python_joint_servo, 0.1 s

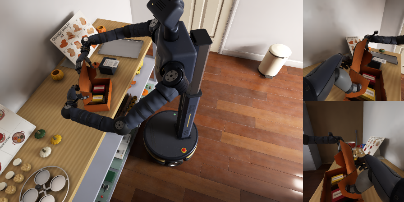R joints 50 45 -47 74 127 -63 -32, 574 -164 1032, -29 68 -67, 70 63 34, 62, tips 13 7 124, 21 85 126, 4 85 125, -13 85 122, -28 87 109. L joints 64 25 -65 59 132 -63 -37, 592 11 1030, -43 -60 -67, -54 77 -34, 62, tips 14 -8 124, 21 -84 126, 4 -84 125, -12 -85 122, -28 -87 109. Torso joints 757. Base. Camera 250 818 1951, -6 -59 -81, -99 14 -3
right.servo_j([0.867, 0.782, -0.815, 1.297, 2.212, -1.107, -0.550])
right.gripper.move(0.062)
right.move_thumb(0.013, 0.007, 0.124)
right.move_index(0.021, 0.085, 0.126)
right.move_middle(0.004, 0.085, 0.125)
right.move_ring(-0.013, 0.085, 0.122)
right.move_little(-0.028, 0.087, 0.109)
left.servo_j([1.120, 0.435, -1.136, 1.031, 2.308, -1.100, -0.648])
left.gripper.move(0.062)
left.move_thumb(0.014, -0.008, 0.124)
left.move_index(0.021, -0.084, 0.126)
left.move_middle(0.004, -0.084, 0.125)
left.move_ring(-0.012, -0.085, 0.122)
left.move_little(-0.028, -0.087, 0.109)
torso.move(0.757)
base.move(0.000, 0.000, 0.000)

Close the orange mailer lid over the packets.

right.servo_j([0.808, 0.829, -0.800, 1.403, 2.202, -1.043, -0.548])
right.gripper.move(0.058)
right.move_thumb(0.016, 0.011, 0.124)
right.move_middle(0.004, 0.084, 0.125)
left.servo_j([1.081, 0.497, -1.135, 1.165, 2.281, -1.028, -0.623])
left.gripper.move(0.059)
left.move_thumb(0.015, -0.011, 0.124)
left.move_middle(0.004, -0.085, 0.125)
